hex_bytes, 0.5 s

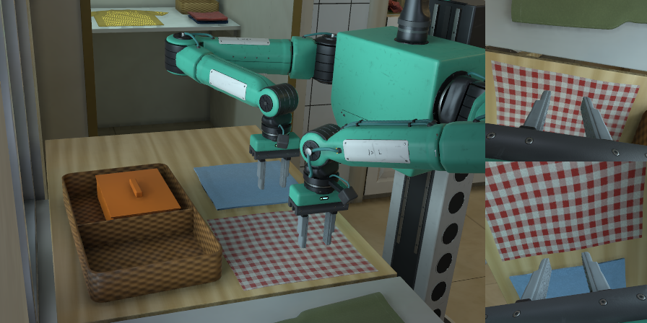R 97 635 1345, -1 100 0, -96 -1 -29, 44. L 174 640 1091, 0 100 1, -96 1 -29, 44. Base. Camera 1490, 2 40 92, 100 -4 0

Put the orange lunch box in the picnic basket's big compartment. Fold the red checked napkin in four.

7F47D1B388008008009947A17CCB337E88067EA9AA800800800
